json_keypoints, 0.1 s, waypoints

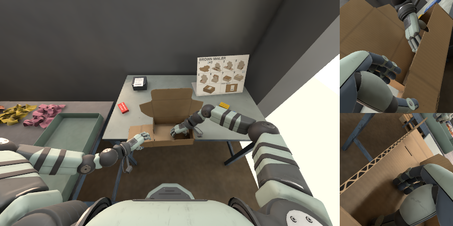R 462 -57 794, 1 1 -100, -10 99 1, 62, tips 14 0 104, 18 75 105, 4 74 105, -11 77 102. L 378 134 872, 32 -27 -91, -68 60 -42, 48, tips 13 -9 105, 17 -70 105, 3 -70 105, -11 -70 102. Base. Head 0 52. Camera 123 1 1465, 62 0 -79, 0 -100 0
{"right": {"points": [461.0, -58.4, 914.1, 465.8, -98.3, 793.7, 457.6, -16.5, 794.4], "thumb": [13.8, -0.5, 104.5], "index": [17.7, 74.7, 105.1], "middle": [3.9, 74.0, 104.6], "ring": [-10.8, 76.5, 102.4]}, "left": {"points": [339.1, 166.8, 980.8, 354.8, 154.8, 857.6, 400.8, 113.7, 886.2], "thumb": [12.9, -9.3, 104.6], "index": [17.4, -69.8, 105.5], "middle": [3.0, -69.9, 105.1], "ring": [-10.6, -70.0, 102.3]}, "base": [0.0, 0.0, 0.000], "head": [0.001, 0.908]}

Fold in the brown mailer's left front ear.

{"right": {"points": [459.7, -61.3, 899.0, 462.9, -101.0, 779.0, 455.3, -21.8, 779.0], "thumb": [13.0, 3.1, 105.0], "index": [17.7, 75.9, 105.2], "middle": [3.5, 75.9, 105.4], "ring": [-10.7, 76.7, 102.3]}, "left": {"points": [344.1, 167.7, 945.5, 360.4, 156.1, 822.5, 405.2, 114.0, 851.0], "thumb": [13.0, -10.0, 104.6], "index": [17.4, -70.0, 105.5], "middle": [3.1, -69.7, 105.5], "ring": [-10.6, -70.2, 102.3]}, "base": [0.1, 0.2, 0.000], "head": [-0.008, 0.906]}
